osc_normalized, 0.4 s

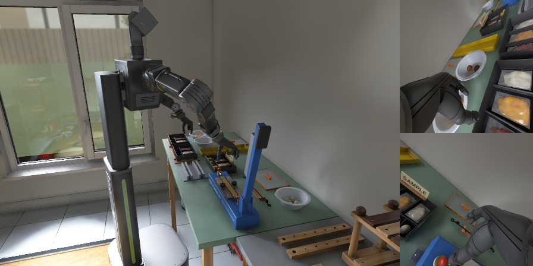R 344 -358 142, 0 0 -100, 94 -34 0, 74, tips 13 -4 105, 20 83 106, 6 83 105, -9 34 55, -18 33 50. L 451 279 72, -1 0 -100, -66 75 1, 24, tips 13 -13 105, 13 -62 105, 5 -37 62, -8 -34 55, -18 -33 49. Base. Camera -322 -1288 652, 46 83 -32, 87 -49 -2

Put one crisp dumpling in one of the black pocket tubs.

[0.000, 0.000, 0.000, 0.000, 0.000, 0.000, -0.85, 0.000, 0.000, 0.000, 0.000, 0.000, 0.000, 0.000, 0.000, 0.000, 0.000, 0.000, 0.000, 0.000, 0.000, 0.000, 0.192, -0.288, -0.014, 0.005, 0.008, -0.424, 0.45, 0.001, 0.000, 0.000, 0.000, 0.004, 0.000, 0.000, 0.000, 0.000, 0.000, 0.000, 0.000, 0.006, 0.000, 0.001, 0.000, 0.000, 0.000]
